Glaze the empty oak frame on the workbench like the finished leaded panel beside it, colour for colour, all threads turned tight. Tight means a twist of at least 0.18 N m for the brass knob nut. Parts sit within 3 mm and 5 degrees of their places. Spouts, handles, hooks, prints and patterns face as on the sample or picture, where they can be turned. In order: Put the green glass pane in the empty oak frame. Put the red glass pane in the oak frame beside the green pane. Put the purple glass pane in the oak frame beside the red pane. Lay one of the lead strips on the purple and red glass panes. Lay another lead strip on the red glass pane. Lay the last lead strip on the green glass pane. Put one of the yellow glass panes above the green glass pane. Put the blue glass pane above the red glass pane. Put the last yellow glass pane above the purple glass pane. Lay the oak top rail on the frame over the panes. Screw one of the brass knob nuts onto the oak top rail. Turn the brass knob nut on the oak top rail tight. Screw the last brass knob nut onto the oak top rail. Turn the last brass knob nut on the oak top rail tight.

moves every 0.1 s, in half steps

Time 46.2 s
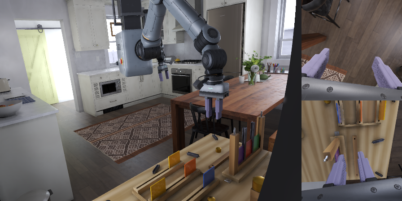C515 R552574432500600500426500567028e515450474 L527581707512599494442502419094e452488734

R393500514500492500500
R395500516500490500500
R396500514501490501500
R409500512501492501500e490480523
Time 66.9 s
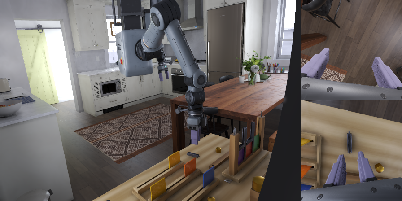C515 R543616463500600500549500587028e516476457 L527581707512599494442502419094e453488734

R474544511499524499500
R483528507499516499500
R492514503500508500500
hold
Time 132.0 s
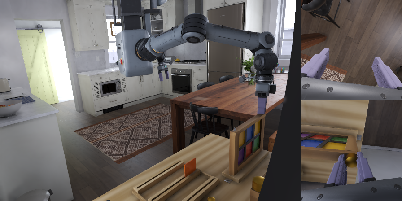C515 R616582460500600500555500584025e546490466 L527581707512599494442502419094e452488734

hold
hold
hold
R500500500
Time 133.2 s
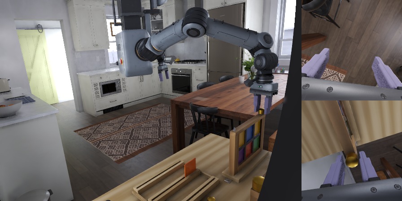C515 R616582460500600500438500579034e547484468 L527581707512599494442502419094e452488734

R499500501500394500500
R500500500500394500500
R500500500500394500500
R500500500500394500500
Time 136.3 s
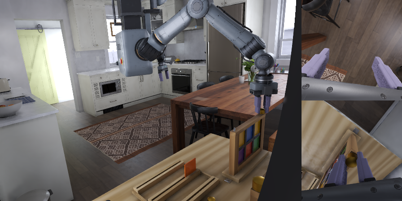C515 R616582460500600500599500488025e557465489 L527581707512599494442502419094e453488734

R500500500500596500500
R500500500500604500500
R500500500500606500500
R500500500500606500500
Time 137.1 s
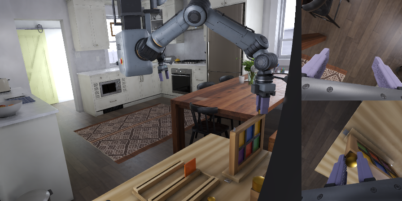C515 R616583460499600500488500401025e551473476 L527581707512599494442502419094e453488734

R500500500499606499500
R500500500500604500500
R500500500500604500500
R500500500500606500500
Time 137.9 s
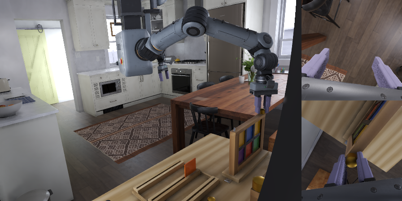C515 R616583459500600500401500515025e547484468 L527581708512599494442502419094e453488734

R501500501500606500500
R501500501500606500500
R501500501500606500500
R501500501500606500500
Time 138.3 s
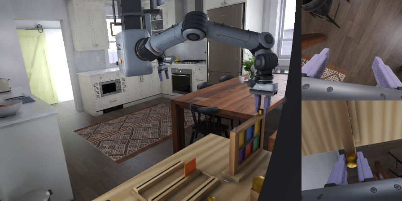C515 R616583459499600500443500582025e546488466 L527581707512599494442502419094e453488734

R501500501500606500500
R501500501500606500500
R501500501499606499500
R500500500499606499500e499502499
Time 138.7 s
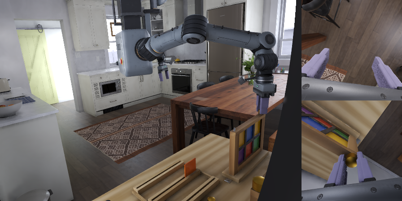C515 R616583460500600500520500598025e546491465 L527581707512599494442502419094e453488734

R500500500500580500500
R500500500500538500500e500490503
R501500501500510500500
hold
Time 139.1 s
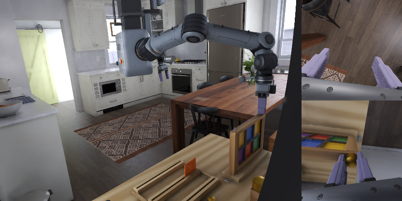C515 R616583460500600500554500584025e546490466 L527581707512599494442502419094e453488734

hold
R500500500500500500510
hold
hold
hold
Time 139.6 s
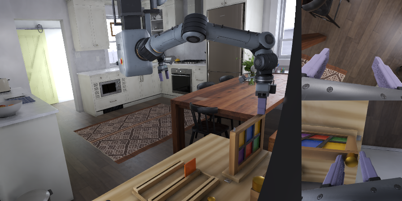C515 R616583460500600500554500584035e546490466 L527581707512599494442502419094e453488734

R500500500500476500500
R500500500500432500500
R500500500500404500500
R500500500500396500500
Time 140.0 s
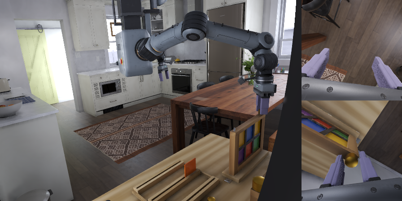C515 R616583460500600500504500600035e546488466 L527581707512599494442502419094e453488734

R500500500500394500500
R500500500500394500500
R500500500500394500500
R500500500500394500500
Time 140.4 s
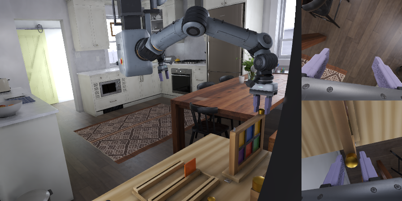C515 R616583460500600500431500572035e547483469 L527581707512599494442502419094e453488734

R500498500500394500500
R501500499500394500500
R500500500500394500500
R500500500500396500500
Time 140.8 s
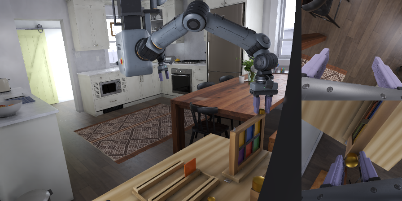C515 R616583460500600500400500500035e549478472 L527581707512599494442502419094e453488734

R500500500500394500500
R500500500500394500500
R500500500501394499500
R500500500500396500500
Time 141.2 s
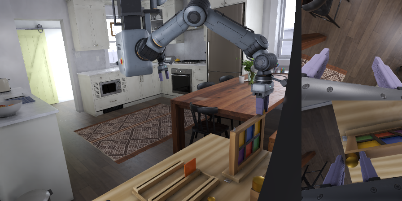C515 R616583459500600500431500428035e551473477 L527581707512599494442502419094e453488734

R500498500500396500500
R500500500500394500500
R500500500500394500500
R500500500500394500500
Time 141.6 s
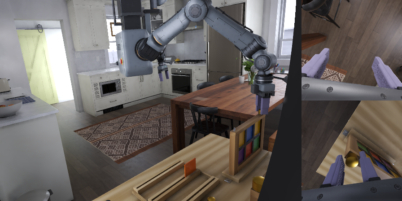C515 R616583460500600500504500400035e554468483 L527581707512599494442502419094e453488734

R500500500500394500500
R500500500501394501500
R500500500501396501500e509496516
R500500500501396499500e502498504
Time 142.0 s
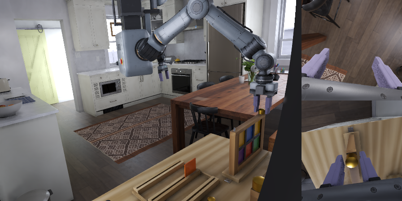C515 R616583460500600500575500434035e557466489 L527581708512599494442502419094e453488734

R499500499501394499500e500498500
R501500499500394500500e499500499
R501500501500418500500
R500500500500462500500
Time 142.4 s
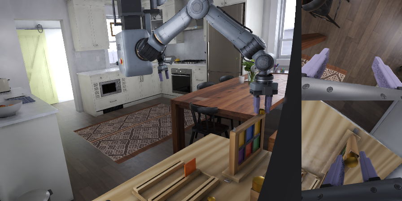C515 R616583460500600500600500494035e557466489 L527581707512599494442502419094e453488734

R500500500500490500500
R500500500
hold
R500500500500502500477
hold
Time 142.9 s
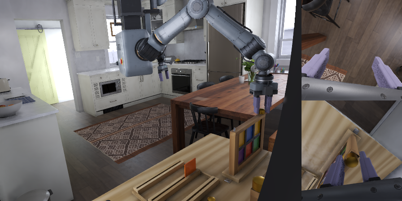C515 R616583460500600500600500495035e557466489 L527581707512599494442502419094e453488734

hold
hold
hold
hold
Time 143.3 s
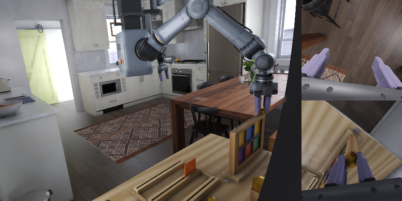C515 R616583460500600500600500495025e557466489 L527581707512599494442502419094e453488734

R500500500500524500500
R500500500500566500500
R500500500500596500500
R500500500500604500500e480516463
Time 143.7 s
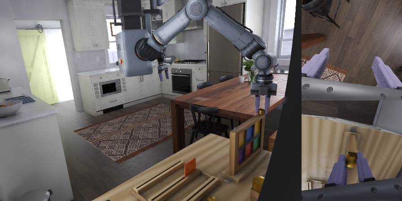C515 R616583460500600500583500445025e555467486 L527581708512599494442502419094e453488734

R500500500500606500500
R500500500500606500500
R500500500500606500500
R500500500500606500500
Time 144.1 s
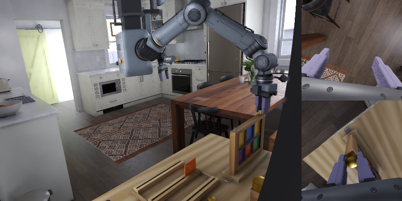C515 R616583460500600500518500402025e552471479 L527581708512599494442502419094e453488734

R500500500500606500500
R500500500500604500500
R500500500500606500500
R500500500500606500500
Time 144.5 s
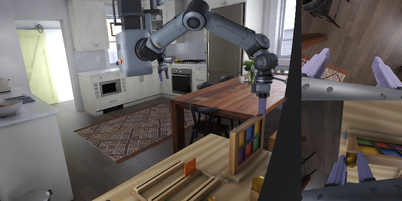C515 R616583460500600500441500419025e549477473 L527581707512599494442502419094e453488734

R500500500500606500500
R500500500500604500500
R500500500500606500500
R500500500500606500500
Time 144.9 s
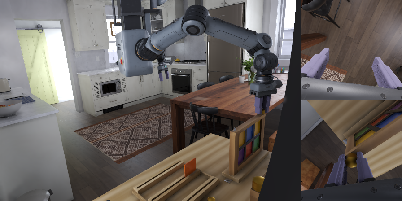C515 R616583459500600500401500486025e547482469 L527581707512599494442502419094e453488734

R500500500500606500500
R500500500500606500500
R500500500500604500500
R501500501500606500500
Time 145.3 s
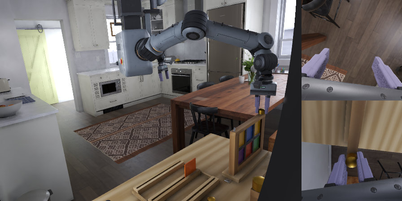C515 R616583459500600500421500561025e546487467 L527581707512599494442502419094e453488734

R501500501500606500500
R500500500500606500500
R500500500500606500500
R500500500500606500500
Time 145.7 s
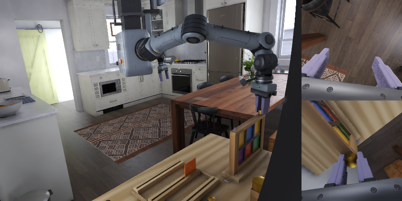C515 R616583460500600500490500599025e546490465 L527581707512599494442502419094e453488734

R501500501500606500500
R501500501500606500500e501498501
R500500500500582500500
R500500500500538500500e500492503
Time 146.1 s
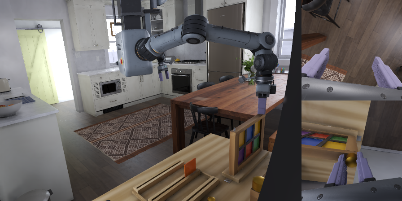C515 R616583460500600500553500585025e546491465 L527581707512599494442502419094e453488734

R500500500500510500500
hold
hold
R500500500500500500510
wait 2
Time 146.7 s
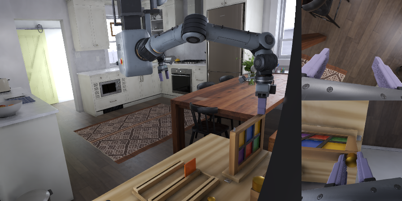C515 R616583460500600500554500584025e546490465 L527581707512599494442502419094e452488734

hold
hold
hold
R500500500500476500500
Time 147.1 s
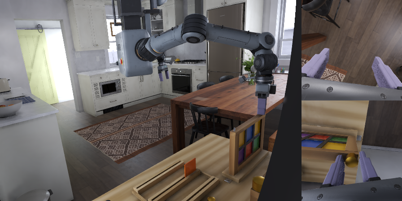C515 R616583460500600500552500585035e546490465 L527581707512599494442502419094e452488734

R500500500500434500500
R501500501500406500500
R500500500500398500500
R500498500500396500500
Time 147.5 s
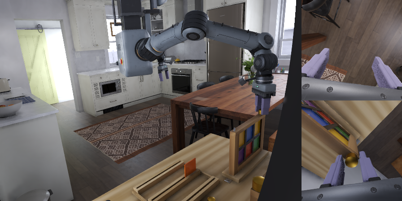C515 R616583460500600500486500599035e546487467 L527581707512599494442502419094e452488734

R500500500500396500500
R500500500500396500500
R500500500500396500500
R500498500500396500500
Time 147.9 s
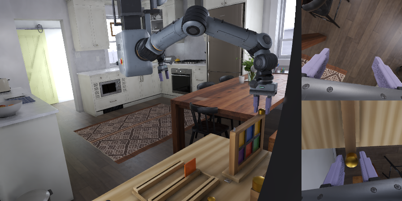C515 R616583460500600500419500559035e547483469 L527581707512599494442502419094e452488734

R500500500500396500500
R500500500500396500500
R500500500500396500500
R500500500500396500500
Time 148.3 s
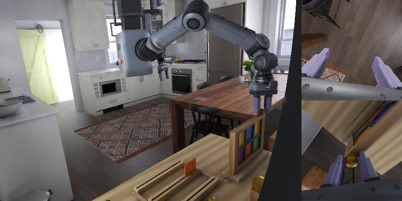C515 R616583460500600500401500484035e549477473 L527581707512599494442502419094e452488734

R500500500500396500500
R500500500500398500500
R500500500500398500500
R500498500500396500500
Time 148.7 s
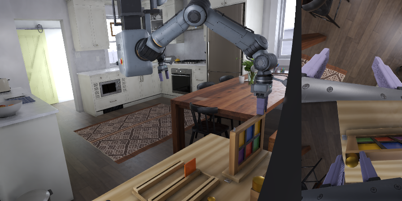C515 R616583460500600500442500419035e551472478 L527581707512599494442502419094e452488734

R500500500500396500500
R500500500500396500500
R500500500500396500500
R501500499500396500500
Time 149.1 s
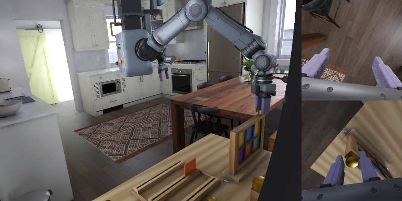C515 R616583460500600499517499402035e554468484 L527581707512599494442502419094e452488734

R500500500501398501500
R500500500501398501500
R500500500501396499500e506494511
R500500500501396499500e500498500
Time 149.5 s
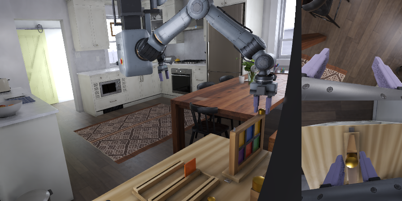C515 R616583460500600500582500443035e557466489 L527581708512599494442502419094e453488734

R500500500500396500500e500500500
R500500500500420500500
R500500500500462500500e499500499
hold
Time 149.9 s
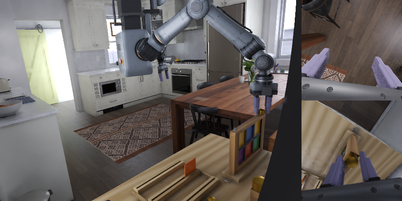C515 R616583460500600500599500486035e557466489 L527581707512599494442502419094e453488734

hold
hold
R500500500500500500465
hold
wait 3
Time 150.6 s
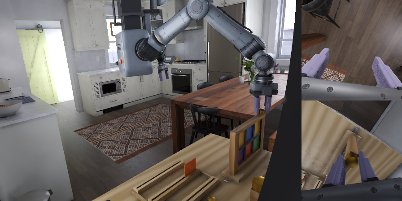C515 R616583460500600500599500486026e557466489 L527581707512599494442502419094e453488734

hold
hold
hold
R500500500500524500500
R500500500500566500500
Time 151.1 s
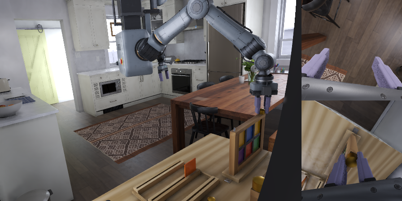C515 R616583460500600500598500479025e557466488 L527581707512599494442502419094e453488734

R500500500500594500500
R500500500500600500500
R500500500500602500500
R500500500500602500500
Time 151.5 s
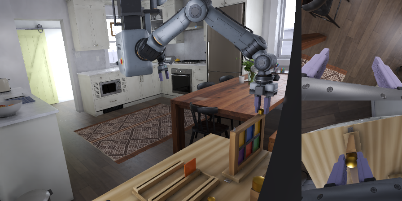C515 R616583460500600500558500419025e553469482 L527581708512599494442502419094e453488734

R500500500500602500500
R500500500500602500500
R500500500500602500500
R500500500500602500500
